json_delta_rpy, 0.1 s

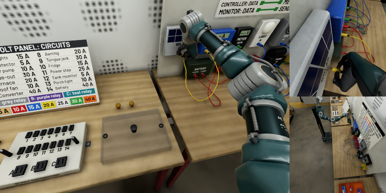R 734 -359 175, 50 29 -82, -14 -90 -41, 2, tips 18 33 107, 19 55 109, 6 45 62, -10 43 56, -22 42 51. Base. Head -12 45. Camera 134 -21 517, 69 -15 -71, -21 -98 0

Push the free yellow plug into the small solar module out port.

{"arm": {"position": {"x": 0.1, "y": 0.9, "z": 0.5}, "rotation": {"roll": 0.0, "pitch": 0.0, "yaw": 0.8}, "grip": 0.00}}
